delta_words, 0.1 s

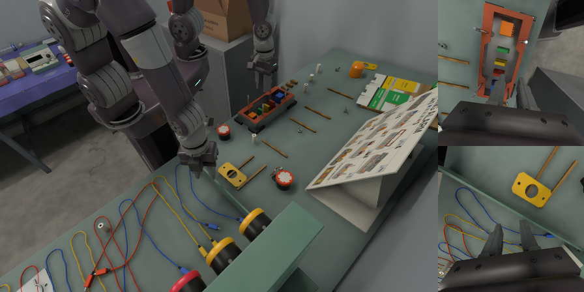R -109 523 349, 1 100 1, 99 0 -15, 36. L 109 512 734, 0 100 -1, -68 1 73, 26. Base. Camera 618, -10 75 65, 99 13 0

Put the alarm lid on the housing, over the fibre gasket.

R left 46 down 5 near 37 tipnear 1 cw 4 open 4 L right 26 up 25 away 5 ccw 3
